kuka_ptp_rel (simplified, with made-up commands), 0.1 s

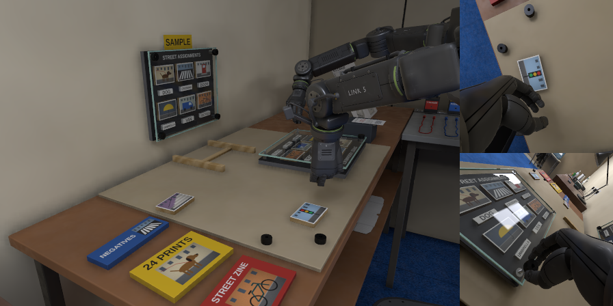R joints 90 58 -114 68 140 -61 -89, 536 -346 88, 0 0 -100, 18 98 0, 14, tips 12 25 104, 20 52 105, 5 51 105, -9 36 47, -18 35 43. L joints 91 68 -110 118 91 -60 149, 429 206 100, 13 -78 -61, 15 -59 79, 14, tips 13 -26 104, 20 -52 105, 6 -53 106, -8 -34 55, -18 -33 50. Torso joints 723. Base. Camera 391 951 394, 30 -90 -32, -95 -31 -2

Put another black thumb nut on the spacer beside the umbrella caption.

R: PTP_REL {A1 -0.67, A2 -0.18, A3 0.23, A4 -0.31, A5 0.06, A6 0.26, A7 -0.37}
R: GRIP(0.6)
